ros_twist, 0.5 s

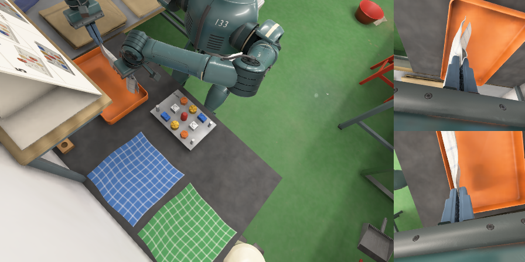R 403 -280 154, 4 34 -94, 99 -13 -1, 3. L 427 -93 156, -3 -34 -94, 99 -11 1, 3. Base. Camera 696 305 800, -37 -11 -92, -62 77 16

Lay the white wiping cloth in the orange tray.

right_twist: {linear: {x: 0.000, y: -0.013, z: -0.025}, angular: {x: 0.00, y: -0.01, z: 0.00}}
right_gripper: {position: 0.004}
left_twist: {linear: {x: 0.000, y: -0.015, z: -0.025}, angular: {x: 0.00, y: 0.00, z: 0.00}}
left_gripper: {position: 0.004}
cmd_vel: {linear: {x: 0.000, y: 0.000}, angular: {z: 0.000}}
